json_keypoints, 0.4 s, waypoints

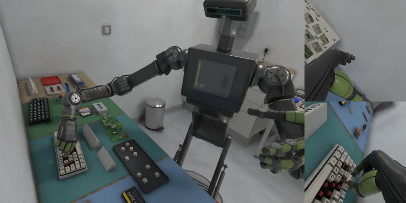R 579 -413 64, 37 -16 -91, 44 90 3, 3, tips 15 32 124, 16 57 126, 6 44 67, -10 41 60, -21 40 54. L 524 199 433, 33 -93 -17, -92 -36 14, 96, tips 15 12 123, 21 -106 124, 4 -106 125, -13 -107 122, -28 -104 102. Base. Camera 895 165 633, -77 -45 -46, -54 84 8
{"right": {"points": [533.9, -394.5, 173.8, 573.8, -423.9, 63.9, 584.1, -402.9, 64.5], "thumb": [14.5, 31.9, 124.3], "index": [16.2, 56.6, 125.9], "middle": [6.2, 44.0, 67.5], "ring": [-9.7, 41.0, 60.2], "little": [-21.4, 40.2, 54.4]}, "left": {"points": [484.8, 310.9, 454.0, 470.8, 178.9, 441.5, 577.9, 220.1, 424.8], "thumb": [15.0, 12.0, 123.1], "index": [21.1, -105.6, 124.2], "middle": [4.0, -106.2, 125.3], "ring": [-12.6, -106.9, 121.5], "little": [-28.1, -104.4, 102.2]}, "base": [0.0, 0.0, 0.000]}

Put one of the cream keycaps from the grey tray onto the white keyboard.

{"right": {"points": [536.1, -397.1, 171.9, 577.0, -425.8, 62.3, 585.9, -407.9, 62.7], "thumb": [14.4, 36.7, 123.4], "index": [17.0, 52.2, 124.7], "middle": [7.2, 44.0, 66.4], "ring": [-9.7, 41.8, 58.4], "little": [-20.6, 40.5, 53.4]}, "left": {"points": [484.2, 311.1, 454.0, 470.2, 179.2, 441.6, 577.4, 220.3, 425.1]}}
